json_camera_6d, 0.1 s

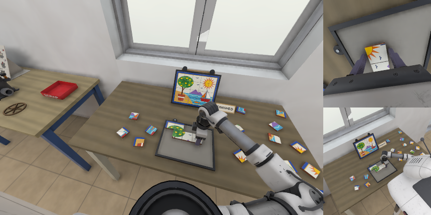R 202 170 690, 1 70 71, -26 69 -68, 64. Base. Camera 634, 0 -70 -71
{"arm": {"position": [0.202, 0.170, 0.690], "rotation": [0.966, 0.180, -0.187, -0.260, 0.688, -0.677], "gripper": 0.064}, "base": [0.000, 0.000, 0.000]}

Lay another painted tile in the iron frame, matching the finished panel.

{"arm": {"position": [0.202, 0.170, 0.690], "rotation": [0.966, 0.180, -0.187, -0.260, 0.689, -0.677], "gripper": 0.066}, "base": [0.000, 0.000, 0.000]}
